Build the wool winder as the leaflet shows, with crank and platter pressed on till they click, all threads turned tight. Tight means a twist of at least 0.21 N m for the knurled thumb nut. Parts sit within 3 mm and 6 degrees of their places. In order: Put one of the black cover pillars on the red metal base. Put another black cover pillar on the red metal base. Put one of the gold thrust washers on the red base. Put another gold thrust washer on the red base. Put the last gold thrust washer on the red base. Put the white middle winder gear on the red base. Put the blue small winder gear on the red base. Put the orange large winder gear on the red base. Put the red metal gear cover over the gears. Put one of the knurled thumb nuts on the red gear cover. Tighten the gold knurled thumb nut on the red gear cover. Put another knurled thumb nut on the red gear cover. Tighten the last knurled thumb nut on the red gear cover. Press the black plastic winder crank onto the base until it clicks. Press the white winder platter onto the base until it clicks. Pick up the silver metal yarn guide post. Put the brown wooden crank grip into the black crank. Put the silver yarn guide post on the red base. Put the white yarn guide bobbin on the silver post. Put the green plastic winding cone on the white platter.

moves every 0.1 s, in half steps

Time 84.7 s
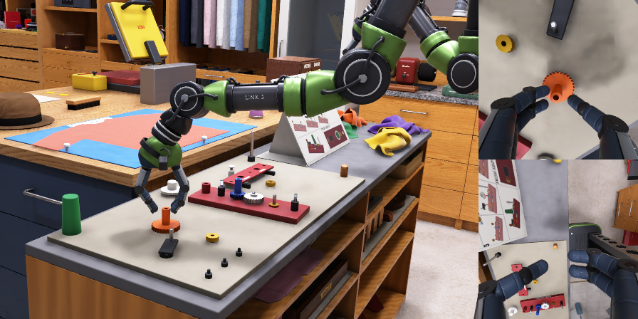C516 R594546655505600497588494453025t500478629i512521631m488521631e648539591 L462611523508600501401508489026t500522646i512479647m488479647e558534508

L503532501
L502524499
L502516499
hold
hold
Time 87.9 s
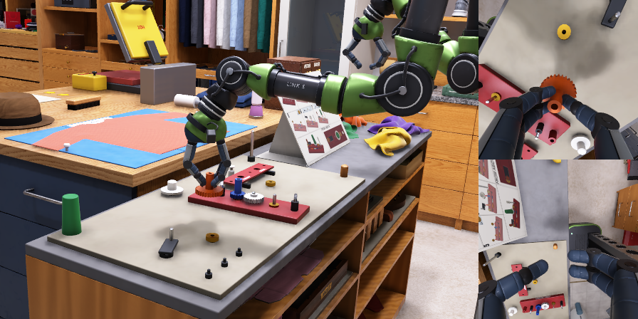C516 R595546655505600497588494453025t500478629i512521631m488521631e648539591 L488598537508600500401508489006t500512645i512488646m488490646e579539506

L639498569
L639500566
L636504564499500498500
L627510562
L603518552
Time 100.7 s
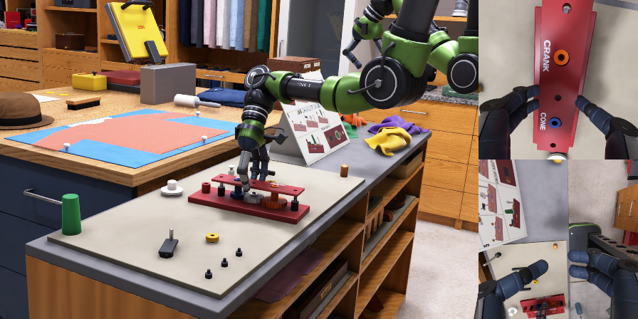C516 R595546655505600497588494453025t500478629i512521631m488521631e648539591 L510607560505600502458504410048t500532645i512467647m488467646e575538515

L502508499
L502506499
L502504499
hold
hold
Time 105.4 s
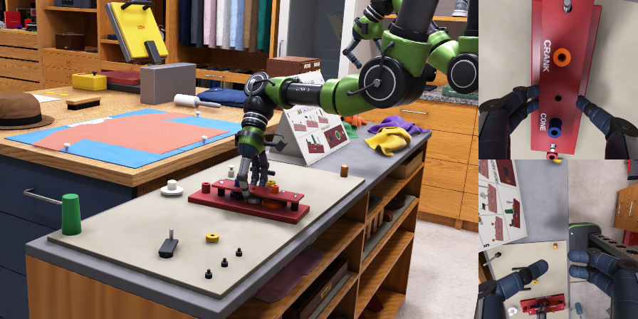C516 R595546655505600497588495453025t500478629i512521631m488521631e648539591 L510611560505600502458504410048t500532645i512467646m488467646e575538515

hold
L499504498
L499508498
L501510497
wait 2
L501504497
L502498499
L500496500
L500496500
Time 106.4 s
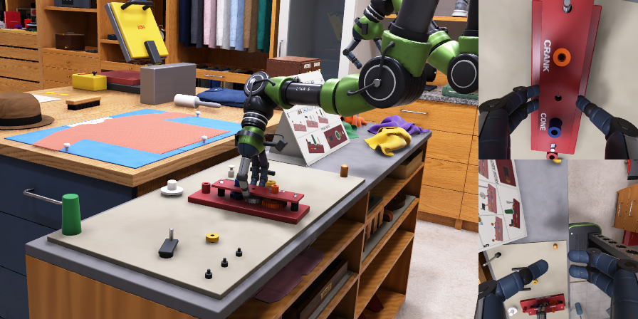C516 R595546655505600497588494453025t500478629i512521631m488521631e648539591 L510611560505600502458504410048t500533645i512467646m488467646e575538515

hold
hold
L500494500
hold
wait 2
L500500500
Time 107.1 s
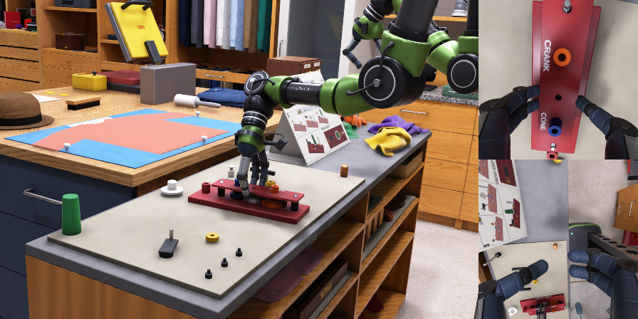C516 R595546655505600497588494453025t500478629i512521631m488521631e648539591 L510610560506600502458504410048t500533645i512467646m488467646e575538515

L500504500
L500508500
L500510500
hold
hold
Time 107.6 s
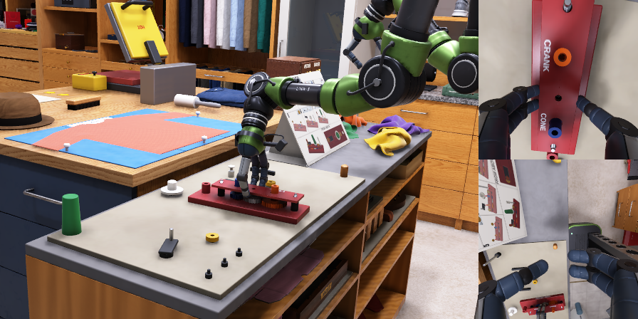C516 R595546655505600497588494453025t500478629i512521631m488521631e648539591 L510611560505600502458504410048t500533645i512468646m488468646e575537515

hold
L501500497
L502492499
L502492499
L503494498
L503496498
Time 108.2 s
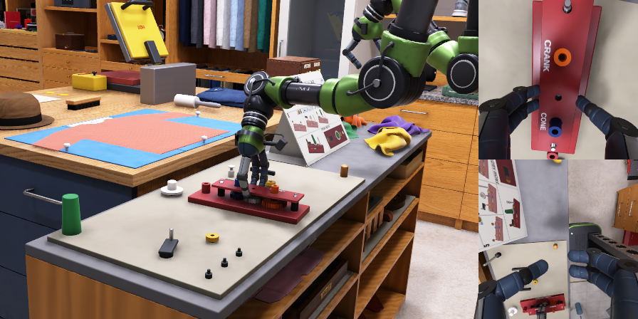C516 R594546655505600497588494453025t500478629i512521631m488521631e648539591 L510610560506600502458504410048t500533645i512468646m488468646e575538515

L503500498
L501504497
L501506497
hold
hold
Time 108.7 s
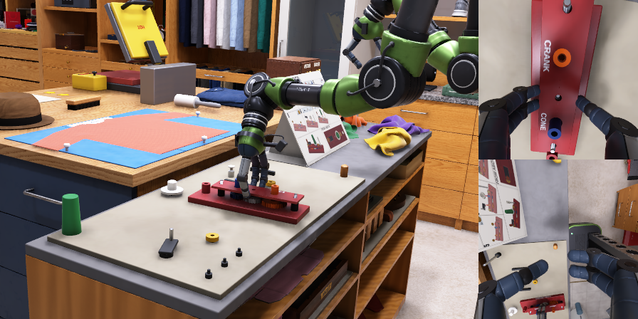C516 R595546655505600497588494453025t500478629i512521631m488521631e648539591 L511611560505600502458504410048t500533645i512468646m488468646e575538515

hold
hold
L502502499
L502506499
hold
hold
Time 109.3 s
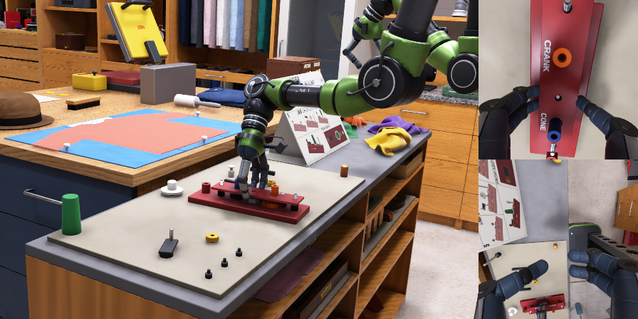C516 R595546655505600497588494453025t500478629i512521631m488521631e648539591 L511612560505600502458504410048t500533645i512468646m488468646e575538515

hold
L502502499t500484497i500514497m500513498
Lt500495499i500505499m500505499
Lt500501500i500499500m500499500
Lt500502500i500498500m500498500
Lt500503500i500497500m500497500
Lt500504500i500496500m500496500
Lt500505500i500496500m500496500
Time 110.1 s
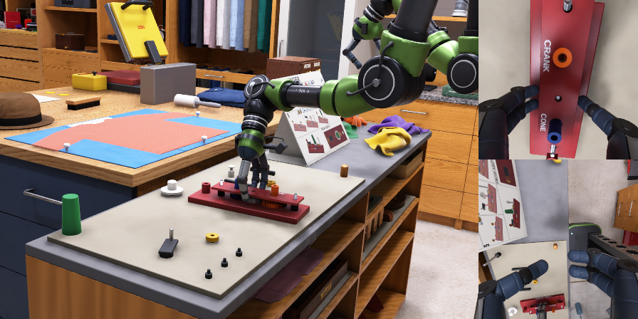C516 R595546655505600497588494453025t500478629i512521631m488521631e648539591 L511612560505600502458504410057t500538645i512464646m488464646e575538515

Lt500503500
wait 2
L501494497
L501476497m500499501
L501456497500494500500
L498444489501472502500
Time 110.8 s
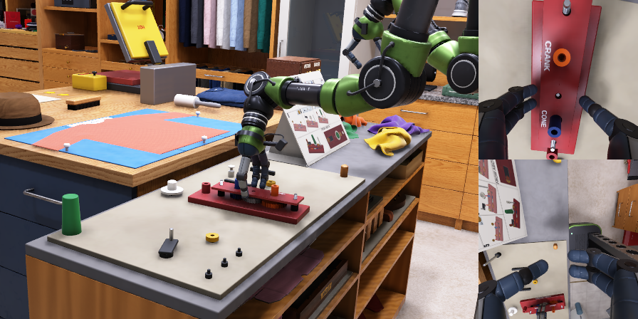C516 R595546655505600497588494453025t500478629i512521631m488521631e648539591 L510609560505600502458504409061t500540645i512462646m488461647e575538515

L494442480502446503500
L489450464515426512500
L484460451525416520500t500496501i500504501m500504500
L483472442531410525500t500488501i500512501m500512500
L483480442534408526500t500488500i500512500
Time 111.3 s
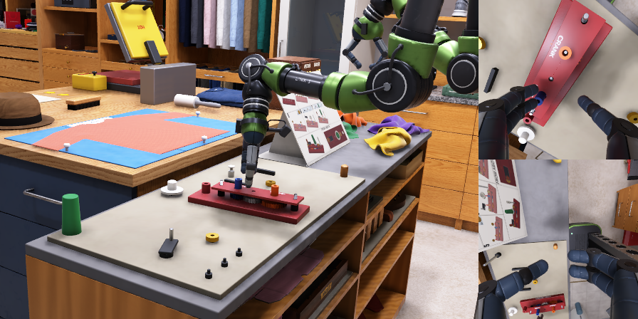C516 R594546655505600497588494453025t500478629i512521631m488521631e648539591 L508600553493599513505514401054t500536646i512465647m488464647e579539509

L485486448533406521500t500497499i500502499m500503499
L485490452534404516500t500490497i500508498m500509498
L486492457533402510500t500496499i500503499m500503499
L488494460531402503500t500489498i500509499m500509499
L487494463528402498500t500502502i500500501m500500501
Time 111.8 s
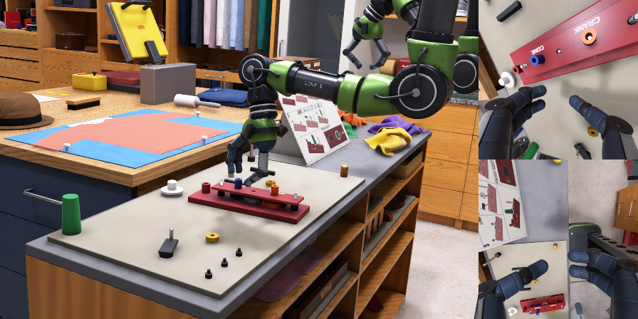C516 R595546655505600497588494453025t500478629i512521631m488521631e648539591 L504598544469592522562538431031t500523644i512475646m488475646e586539503

L487494463527402494500
L487496463525400491500i500497501
L487498463523400485500
L486498464522402478500t500501500
L484498465520402475500
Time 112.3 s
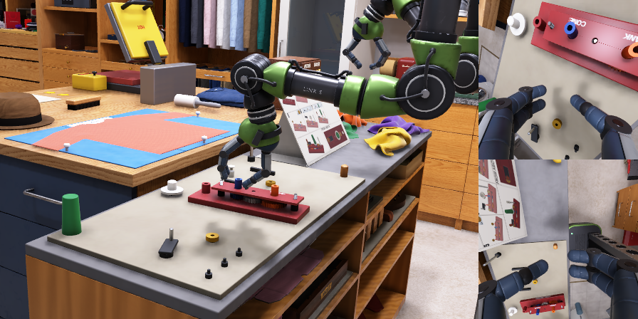C516 R595546655505600497588494453025t500478629i512521631m488521631e648539591 L500597537462592513592538496035t500527646i512474646m488474647e587539502

L483498463516404470500
L482500462513404465500
L481502457508406461500
L480504456506406458500
L479506454504406462500
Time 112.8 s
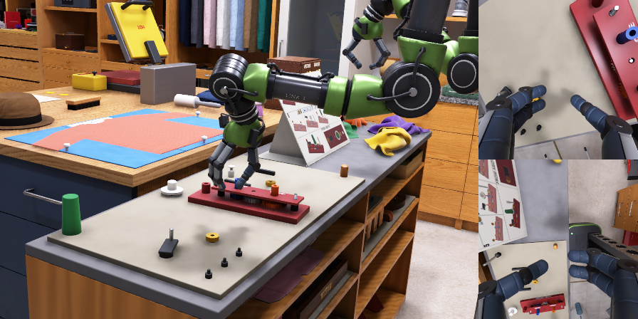C516 R595546655505600497588494453025t500478629i512521631m488521631e648539591 L497598528482598501579514560035t500527646i512474646m488474647e578539503

L479508454502406467500
L480512456502404477500
L483514456501400487500
L484518458499398496500
L484520458500396500500
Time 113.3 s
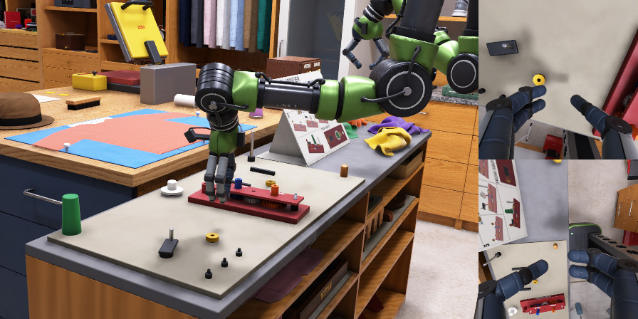C516 R594546655505600497588494453025t500478629i512521631m488521631e648539591 L493600519499600497523504597035t500527646i512474646m488474647e575539502

L484526458498398501500
L484532458499398503500
L486542461500400500500
L487548466501402502500
L491548475499416503500
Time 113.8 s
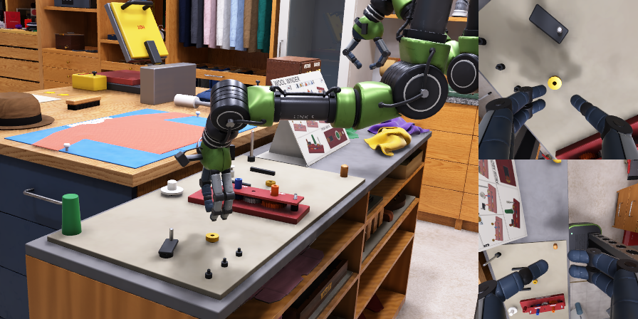C516 R595546655505600497588494453025t500478629i512521631m488521631e648539591 L489608511503600497452504588035t500527646i512474646m488474647e581539502

L496542483499434503500
L500528493498458501500
L501514497
hold
hold
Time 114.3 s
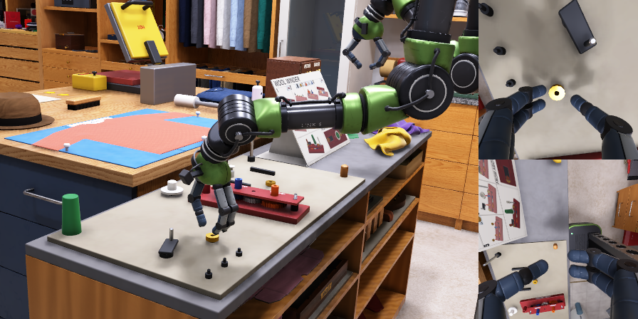C516 R595546655505600497588494453025t500478629i512521631m488521631e648539591 L488613509503600498428504569035t500527646i512474646m488474647e584539502

hold
hold
L504504499
L506510501
L507518503
L506522501
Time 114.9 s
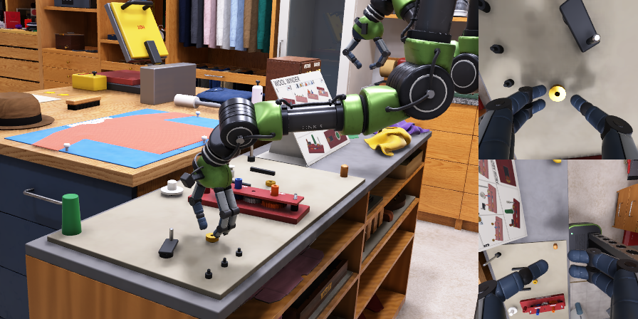C516 R595546655505600497588494453025t500478629i512521631m488521631e648539591 L489616509503600497428504569035t500527646i512474646m488474647e584539502

L503522501
L502520499
L502516499
L502510499
L502506499
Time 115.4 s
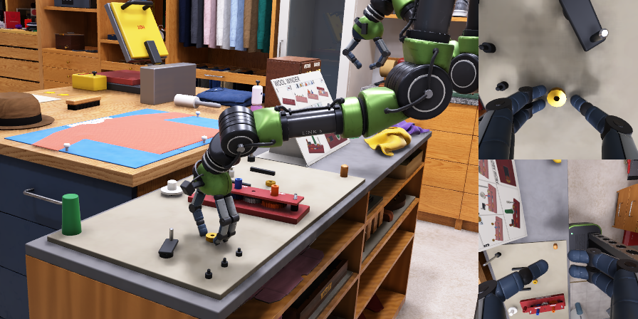C516 R595546655505600497588494453025t500478629i512521631m488521631e648539591 L489619509503600498428504569035t500527646i512474646m488474647e583539502

hold
Lt500501500
Lt500496500i500504500m500504500
Lt500495500i500505500m500505500
Lm500505500
Lt500495500i500505500m500505500
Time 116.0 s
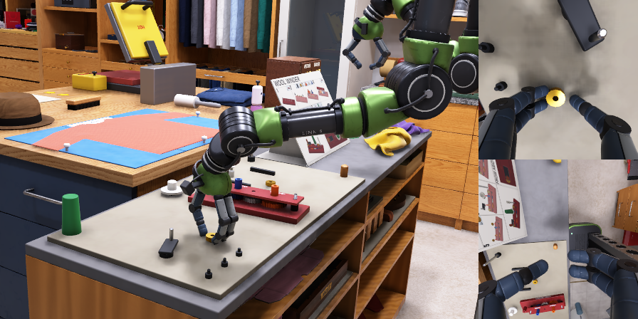C516 R595546655505600497588494453025t500478629i512521631m488521631e648539591 L489619510503600498428503569030t500525646i512478647m488478647e583539502

Lt500495500i500505500m500505500
Lt500494500i500505500m500505500
Lt500494500i500505500m500505500
Lt500493499i500505500m500505500
Lt500498499i500505500m500505500
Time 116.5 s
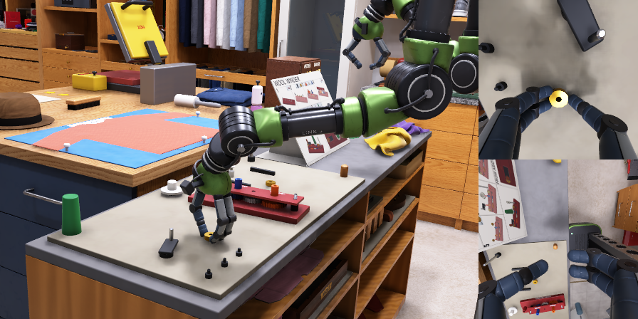C516 R595546655505600497588494453025t500478629i512521631m488521631e648539591 L488619510502600498428503569022t500523647i512484647m488484647e583539502

Lt500494498i500502499m500502499
Lt500490497i500504498m500504498
Lt500486496i500506497m500506497
Lt500487496
Li500507497m500507497
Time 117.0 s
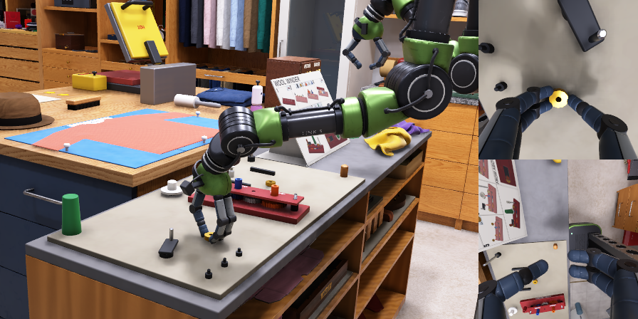C516 R595546655505600497588494453025t500478629i512521631m488521631e648539591 L489619510502600498428503569019t500521646i512484646m488485646e583539502

hold
hold
L506480498
L507454500
L513424513498500501500
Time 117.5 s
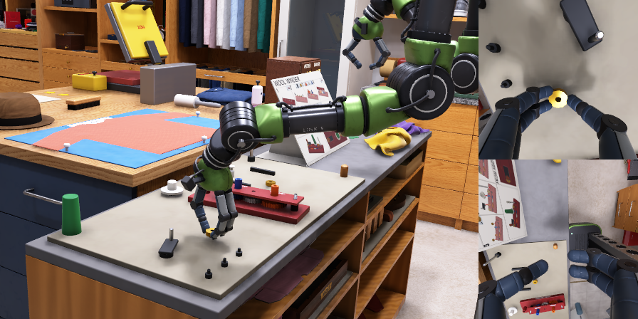C516 R594546655505600497588494453025t500478629i512521631m488521631e648539591 L489615510503600497428504569019t500520645i512484646m488485646e584539502

L525408531498502501500
L547404560499506503500
L568412585501510502500
R503500501 L590430604500512500500
L607452611500512500500
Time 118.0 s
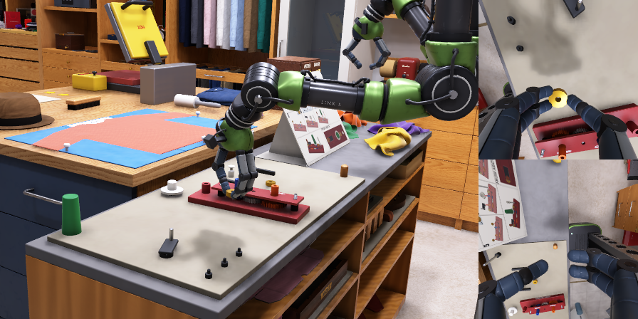C516 R595546655505600497588494453025t500478629i512521631m488521631e648539591 L501598524501600497432503573019t500520645i512484646m488485646e596539501

L623476610501514502500
L633494604501514502500
L639510590503514501500
L637522577503512501500
L614534557503510501500
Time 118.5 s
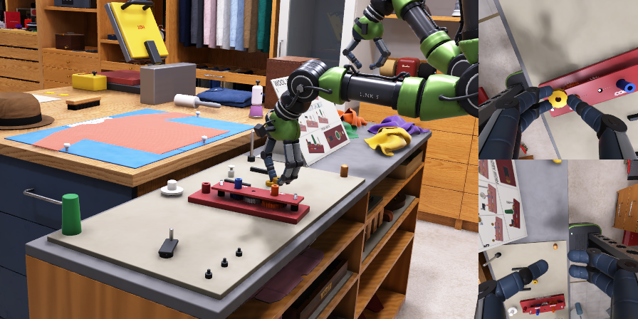C516 R595546655505600497588494453025t500478629i512521631m488521631e648539591 L528598544500600496439503579019t500520645i512484646m488485646e611536489

L584540540503508501500
L550532522
hold
hold
L503502501
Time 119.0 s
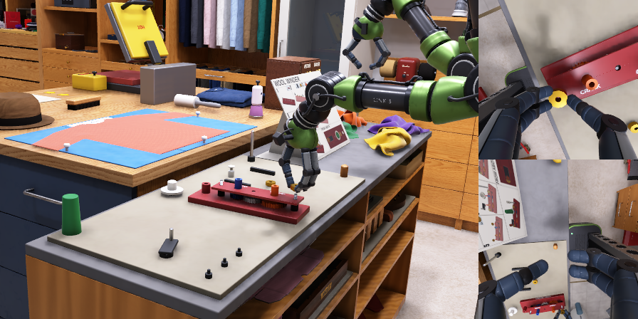C516 R595546655505600497588494453025t500478629i512521631m488521631e648539591 L536603548500600497441502581019t500520645i512484646m488485646e613534482

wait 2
Lt500490497i500509497m500508497
hold
L500502500499500498500
L499506503
L499506503
L501508502
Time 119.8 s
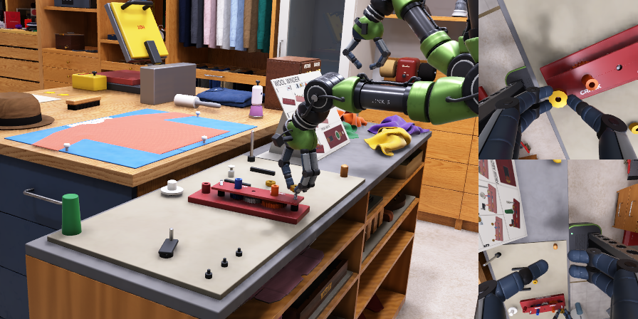C516 R595546655505600497588494453025t500478629i512521631m488521631e648539591 L536604549500600497441503580019t500520645i512484646m488485646e612534482

L501508502
L502510499
L502510499
L502510499
L500512500
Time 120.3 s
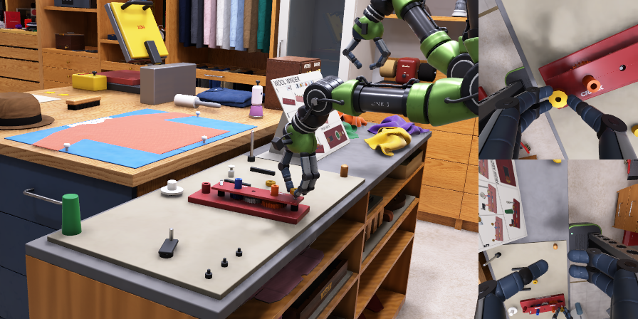C516 R595546655505600497588494453025t500478629i512521631m488521631e648539591 L536606549500600497441503580019t500520645i512484646m488485646e611534482

L500510500500506500500
L502508499500534500500
L501504497500568500500
L501504497500598500500
L499504498500620500500
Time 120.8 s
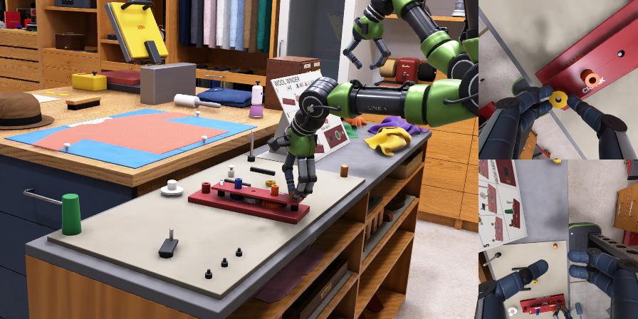C516 R595546655505600497588495453025t500478629i512521631m488521631e648539591 L536607549500600496467504594019t500520645i512484646m488485646e611535485

L500502500502632499500
L498502501502638499500
L498502501503640498500
L498502501502640496500
L498502501501616497500t500495499i500504499m500504499
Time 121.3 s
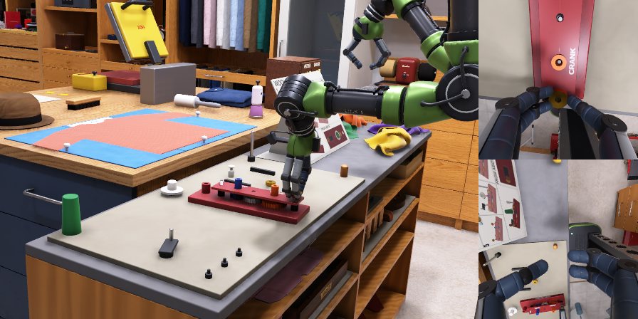C516 R595546655505600498588495453025t500478629i512521631m488521631e648539591 L536607549496600498557504582018t500520645i512484646m488485646e602538494

L498502501501574497500t500499500i500501500m500501500
Lt500502500i500498500m500499500
Lt500503500i500497500m500497500
Lt500504500i500496500m500496500
Lt500506500i500492500m500491500
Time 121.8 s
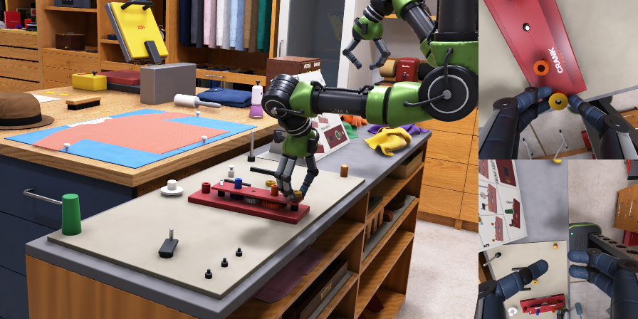C516 R594546655505600497588494453025t500478629i512521631m488521631e648539591 L535608549497600500580503560025t500524646i512481646m488482646e597539497

Lt500504500
Lt500502500
hold
Li500499500
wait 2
L501498480498500501500
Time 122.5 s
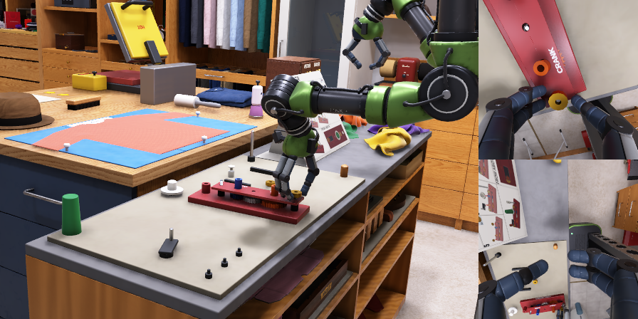C516 R595546655505600497588494453025t500478629i512521631m488521631e648539591 L536608549497600499580503559036t500528646i512474646m488474646e597539497

L499496462496500501500
L494496454
L485496455
L472498465t500498499
L464498478t500496499
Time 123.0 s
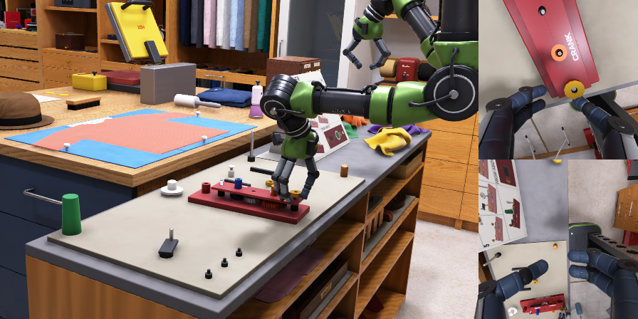C516 R595546655505600497588495453025t500478629i512521631m488521631e648539591 L534607541497600498580504559039t500530646i512474646m488474646e599539497

L456500495
L456498513t500495499
L459498529t500494499
L468498545
L491502549t500502501
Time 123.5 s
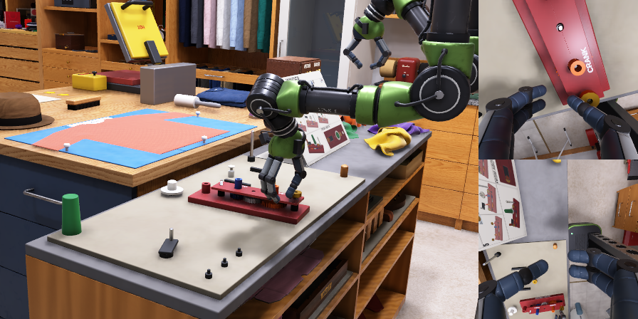C516 R595546654505600498588495453025t500478629i512521631m488521631e648539591 L526607543497600498581504559029t500521644i512474646m488474646e592539500

L513502544t500505501
L531500532t500507501
L544500519t500508502
L549500501t500509502
L546500486t500508502
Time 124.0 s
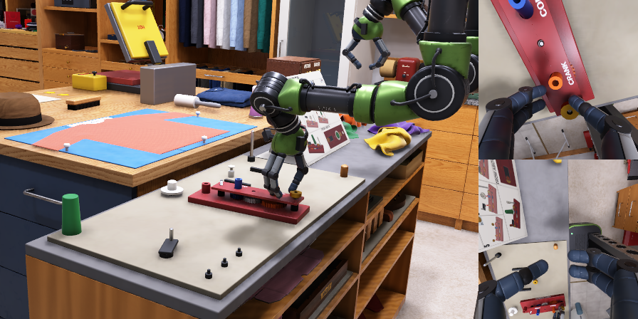C516 R594546655505600497588494453025t500478629i512521631m488521631e648539591 L530607550496600498580504560034t500526645i512474646m488474646e593539499

L538502470t500505501
L523500463
L505500461t500499500
L491500461t500497499
L475500469t500496499
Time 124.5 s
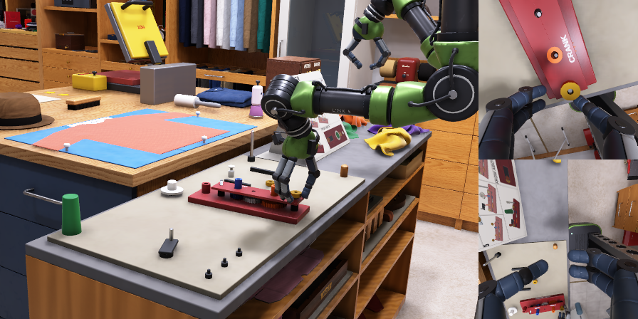C516 R595546655505600497588494453025t500478629i512521631m488521631e648539591 L535607543497600498580504559039t500531646i512474646m488474646e599539497

L465500480t500496499
L459500496t500494499
L457498511
L459498529t500493499
L466498546t500496499
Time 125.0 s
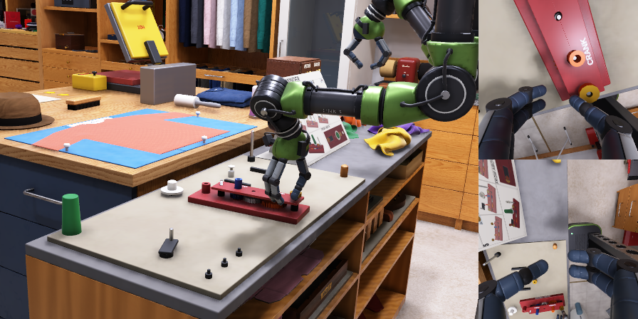C516 R595545654505600498588495453025t500478629i512521631m488521631e648539591 L528607541497600498581504559031t500523644i512474646m488474646e594539499

L490502550t500501501
L511502546t500504501
L531500532t500506502
L544500519t500507502
L549500501t500509502
